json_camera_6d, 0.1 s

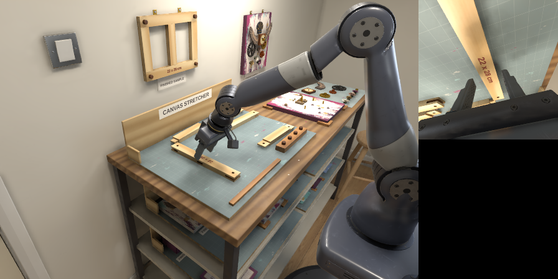R -17 40 879, -33 65 69, -65 38 -66, 52. Base. Camera 535, 1 -86 -50
{"arm": {"position": [-0.017, 0.040, 0.879], "rotation": [0.691, 0.661, -0.294, -0.645, 0.380, -0.663], "gripper": 0.052}, "base": [0.000, 0.000, 0.000]}

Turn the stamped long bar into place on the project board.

{"arm": {"position": [-0.017, 0.052, 0.886], "rotation": [0.691, 0.661, -0.294, -0.645, 0.380, -0.663], "gripper": 0.052}, "base": [0.000, 0.000, 0.000]}
